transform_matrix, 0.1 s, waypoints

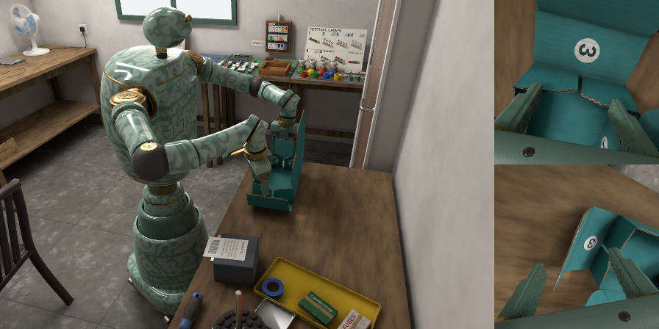R 480 -230 153, 7 21 -98, -56 82 14, 74. L 504 101 81, -2 -11 -99, 100 -1 -2, 79. Base. Camera 663 -1121 794, -21 82 -53, 97 24 0
right matrix: -0.829 -0.556 0.066 0.480 -0.533 0.820 0.210 -0.230 -0.171 0.139 -0.975 0.153; gripper: 0.074
left matrix: 0.011 1.000 -0.022 0.504 0.994 -0.014 -0.112 0.101 -0.113 -0.020 -0.993 0.081; gripper: 0.079
base: 0.000 0.000 0.000

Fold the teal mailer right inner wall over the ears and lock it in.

right matrix: -0.986 -0.167 -0.011 0.497 -0.160 0.921 0.356 -0.274 -0.049 0.352 -0.935 0.136
left matrix: 0.014 0.999 -0.033 0.505 0.994 -0.018 -0.104 0.102 -0.105 -0.031 -0.994 0.073
